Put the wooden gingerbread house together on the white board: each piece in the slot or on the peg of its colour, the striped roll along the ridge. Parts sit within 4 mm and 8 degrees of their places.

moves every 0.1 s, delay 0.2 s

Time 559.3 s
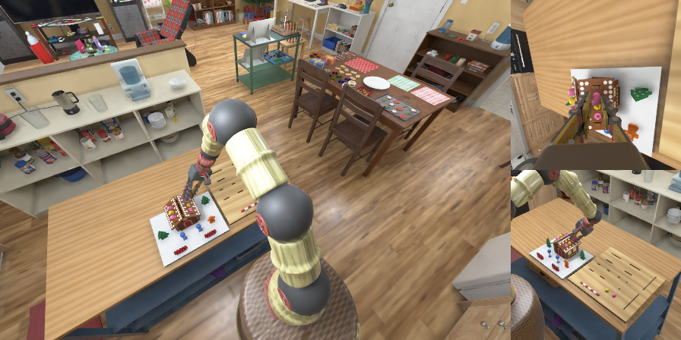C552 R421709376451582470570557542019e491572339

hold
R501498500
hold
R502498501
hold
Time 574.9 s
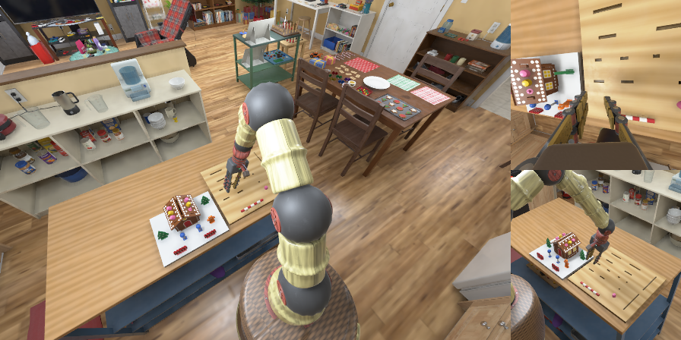C552 R474711392474595484581530550034e510563340

R550512519505499491500
R549513519505500491500
R548515519506500491500
R545516517506500491500
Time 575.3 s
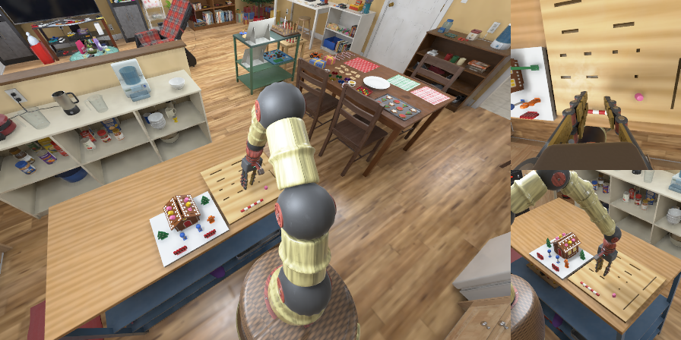C552 R495716400486599491584517552034e517564343

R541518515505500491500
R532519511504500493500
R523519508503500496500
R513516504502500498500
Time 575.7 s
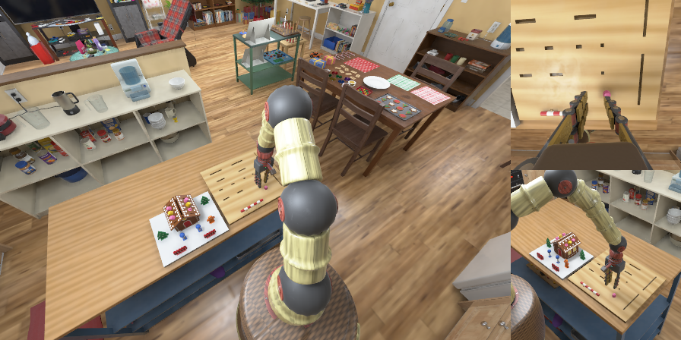C552 R513724407497600497585504553034e522568348

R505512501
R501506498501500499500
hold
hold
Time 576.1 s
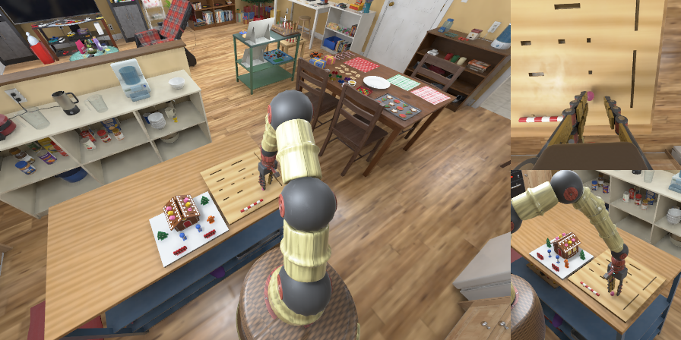C552 R518731409500600499585501553034e524574351

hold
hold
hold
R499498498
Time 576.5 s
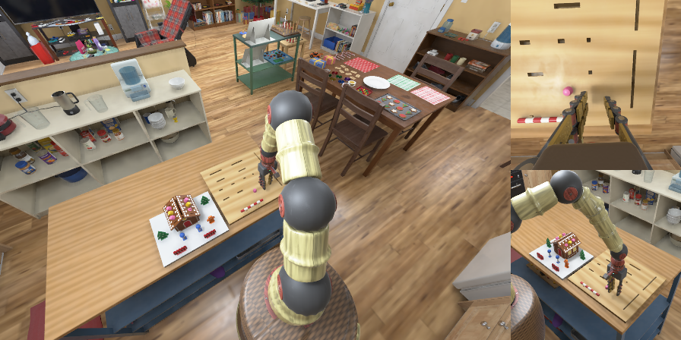C552 R518731409500600500585500553034e524574352

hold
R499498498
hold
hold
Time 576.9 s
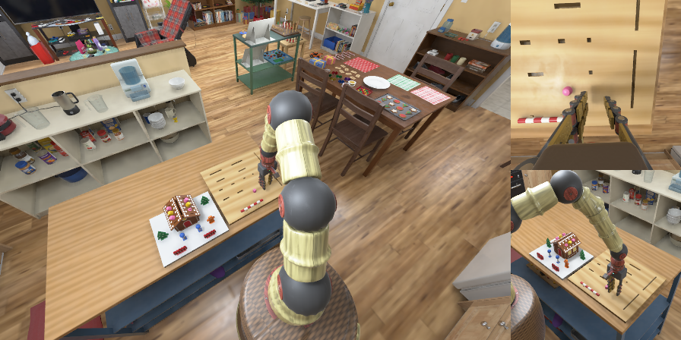C552 R518731409500600500585500553034e524574352

R499493499
R496487498
R488483495
R478484491
R470490489
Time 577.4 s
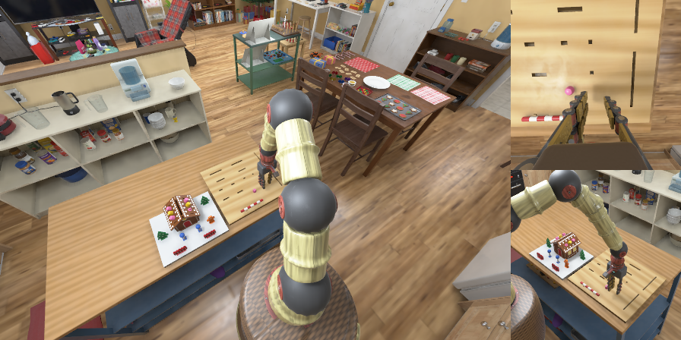C552 R517728408500600500585500553034e524572350

R468498489
R475508490
R483513493
R492513496
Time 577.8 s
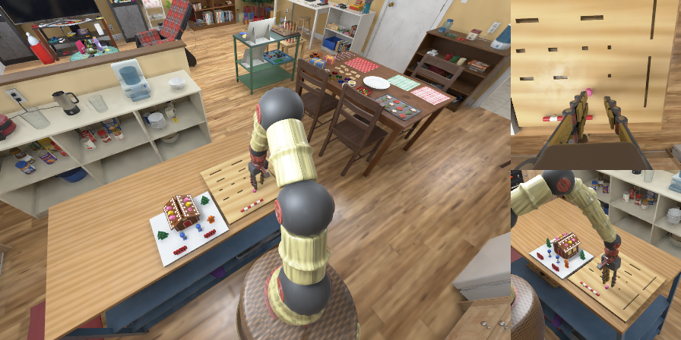C552 R504726405501600500585500553034e516570348

R497509497
R500503498
hold
hold
